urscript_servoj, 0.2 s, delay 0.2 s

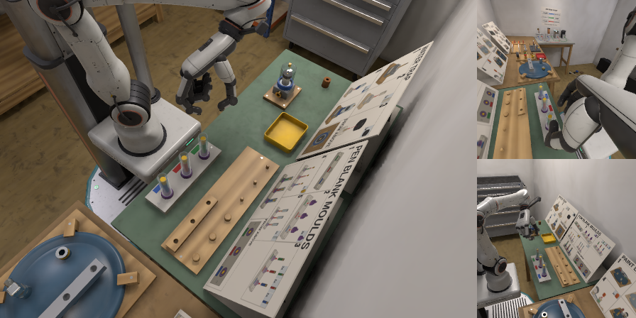R joints -44 -17 115 -99 157 107, 339 49 181, 37 -29 -88, -60 -80 0, 23, tips 24 36 155, 24 98 156, 9 62 105, -14 57 93, -30 56 84. Torso joints 296. Camera 673 -351 802, -27 45 -85, 81 58 6
servoj([-0.7674, -0.2988, 2.0022, -1.7355, 2.7445, 1.8693])
rq_move(212)
set_thumb([0.024, 0.036, 0.155])
set_index([0.024, 0.098, 0.156])
set_middle([0.009, 0.062, 0.105])
set_ring([-0.014, 0.057, 0.093])
set_little([-0.030, 0.056, 0.084])
set_torso([0.296])

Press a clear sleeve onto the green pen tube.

servoj([-0.7747, -0.2892, 1.9883, -1.7665, 2.7781, 1.8447])
set_thumb([0.024, 0.035, 0.154])
set_little([-0.031, 0.056, 0.084])
